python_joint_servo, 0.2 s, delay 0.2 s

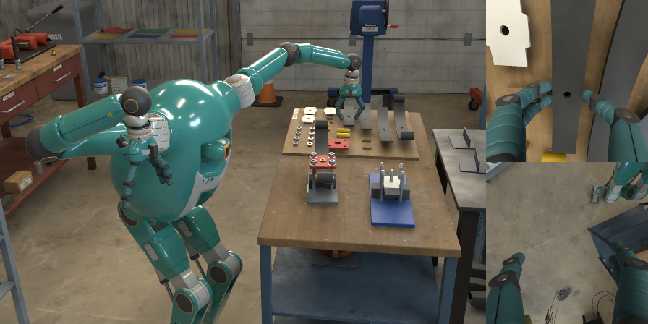R joints 127 133 -71 122 119 -113 -67, 269 -459 232, 0 0 -100, 0 100 0, 126, tips 0 -75 146, 12 74 147, -12 74 147. L joints 121 115 -130 53 -58 75 -24, 281 781 31, -3 0 -100, 92 39 -2, 43, tips 0 31 145, 12 -29 146, -12 -29 146. Torso joints 382. Base. Camera 1193 -1400 886, -51 76 -41, 84 54 -4
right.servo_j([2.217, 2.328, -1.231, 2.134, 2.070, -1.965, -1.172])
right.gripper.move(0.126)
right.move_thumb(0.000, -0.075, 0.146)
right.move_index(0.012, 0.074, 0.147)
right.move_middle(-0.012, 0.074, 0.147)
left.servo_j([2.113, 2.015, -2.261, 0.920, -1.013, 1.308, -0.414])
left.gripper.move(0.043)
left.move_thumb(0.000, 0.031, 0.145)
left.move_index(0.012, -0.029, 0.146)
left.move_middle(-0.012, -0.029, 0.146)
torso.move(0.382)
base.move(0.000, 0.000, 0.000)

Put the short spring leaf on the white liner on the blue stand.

right.servo_j([2.218, 2.330, -1.231, 2.134, 2.069, -1.965, -1.173])
left.servo_j([2.119, 2.027, -2.226, 0.928, -1.047, 1.332, -0.400])
left.gripper.move(0.024)
left.move_thumb(0.000, 0.004, 0.136)
left.move_index(0.012, -0.009, 0.140)
left.move_middle(-0.012, -0.008, 0.140)
